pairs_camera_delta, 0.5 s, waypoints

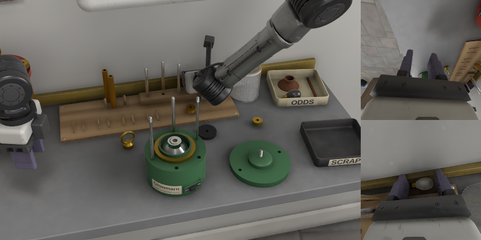R 47 -118 1299, -17 -21 96, 98 -13 15, 61. L -293 67 928, 1 76 65, 8 -65 75, 36. Base. Camera 786, 0 -76 -65

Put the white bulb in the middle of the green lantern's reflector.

R: position x=+0 y=+0 z=+0 rotation rx=-0.1 ry=+0.0 rz=+0.0 grip=-17 | L: position x=+0 y=+0 z=+0 | base forward=+0 left=+0 turn_left=+0.0
